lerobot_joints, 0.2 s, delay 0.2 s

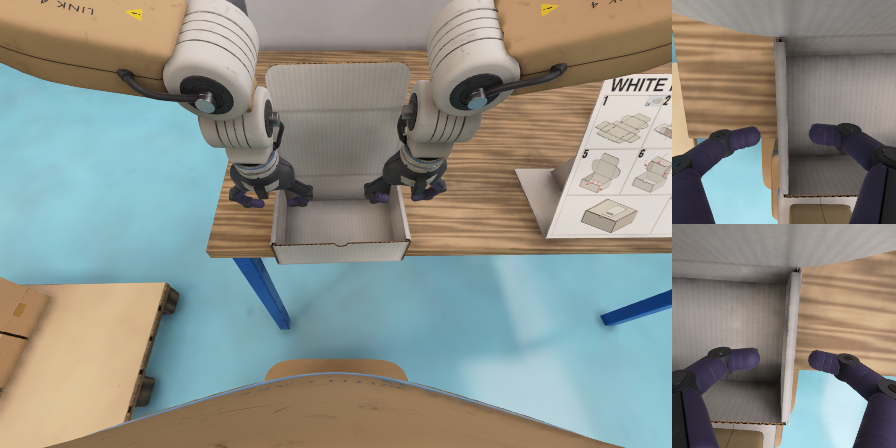R joints 109 8 -117 99 -63 1 -93, 428 -117 92, 21 1 -98, 6 -100 1, 40, tips 0 -28 130, 0 28 131. L joints 107 7 -112 99 -69 0 -86, 416 110 91, 20 1 -98, 5 -100 0, 40, tips 0 29 130, 0 -27 130. Torso joints 481. Base. Head 0 57. Camera 94 0 536, 54 0 -84, 0 -100 0
{"right_j1.pos": 109.5, "right_j2.pos": 7.9, "right_j3.pos": -117.1, "right_j4.pos": 98.9, "right_j5.pos": -62.8, "right_j6.pos": 1.4, "right_j7.pos": -93.2, "right_grip.pos": 31, "right_thumb_x.pos": 0.0, "right_thumb_y.pos": -28.1, "right_thumb_z.pos": 129.7, "right_index_x.pos": 0.0, "right_index_y.pos": 28.0, "right_index_z.pos": 130.5, "left_j1.pos": 106.7, "left_j2.pos": 7.3, "left_j3.pos": -112.1, "left_j4.pos": 99.4, "left_j5.pos": -68.7, "left_j6.pos": -0.3, "left_j7.pos": -85.9, "left_grip.pos": 31, "left_thumb_x.pos": 0.0, "left_thumb_y.pos": 28.9, "left_thumb_z.pos": 130.0, "left_index_x.pos": 0.0, "left_index_y.pos": -27.3, "left_index_z.pos": 130.2, "t1.pos": 481.1, "forward.pos": 0.0, "left.pos": 0.0, "turn_left.pos": 0.0, "pan.pos": 0.1, "tilt.pos": 57.4}

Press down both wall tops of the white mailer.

{"right_j1.pos": 107.4, "right_j2.pos": 2.5, "right_j3.pos": -116.8, "right_j4.pos": 93.8, "right_j5.pos": -63.1, "right_j6.pos": 1.7, "right_j7.pos": -91.5, "right_grip.pos": 32, "right_thumb_x.pos": 0.0, "right_thumb_y.pos": -28.2, "right_thumb_z.pos": 129.8, "right_index_x.pos": 0.0, "right_index_y.pos": 28.3, "right_index_z.pos": 130.6, "left_j1.pos": 104.9, "left_j2.pos": 2.0, "left_j3.pos": -112.4, "left_j4.pos": 92.9, "left_j5.pos": -68.0, "left_j6.pos": 0.4, "left_j7.pos": -87.5, "left_grip.pos": 32, "left_thumb_x.pos": 0.0, "left_thumb_y.pos": 29.4, "left_thumb_z.pos": 129.9, "left_index_x.pos": 0.0, "left_index_y.pos": -27.7, "left_index_z.pos": 130.1, "t1.pos": 481.1, "forward.pos": -0.1, "left.pos": 0.0, "turn_left.pos": 0.0, "pan.pos": 0.1, "tilt.pos": 57.4}
